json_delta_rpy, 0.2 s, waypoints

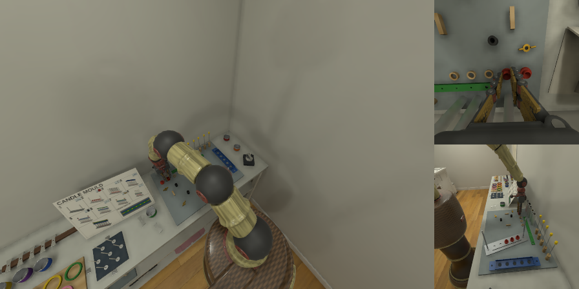R 691 128 53, 0 -1 -100, 1 100 -1, 19. Base. Camera 45 147 1054, 52 -39 -76, -60 -80 1

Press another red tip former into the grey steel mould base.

{"arm": {"position": {"x": -3.3, "y": -6.6, "z": 17.9}, "grip": 0.08}, "base": {"forward": -0.1, "left": -0.1, "turn_left": 0.0}}
